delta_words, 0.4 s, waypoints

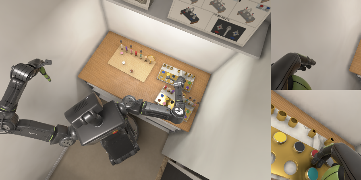R 381 1260 498, 0 100 0, 59 0 81, 41, tips 15 19 124, 24 75 125, 7 75 126, -10 40 63, -22 40 57. L -522 769 376, 0 100 0, 47 0 -88, 96, tips 15 12 123, 21 -106 124, 4 -106 125, -13 -107 122, -28 -104 102. Base. Camera 1304, 0 95 32, 100 0 0

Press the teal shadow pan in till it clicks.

R left 16 up 14 near 19 tipnear 5 tipleft 4 close 1t500499500i500500500m500500500r500500503l500500502 L right 0 tipaway 0 B500500500
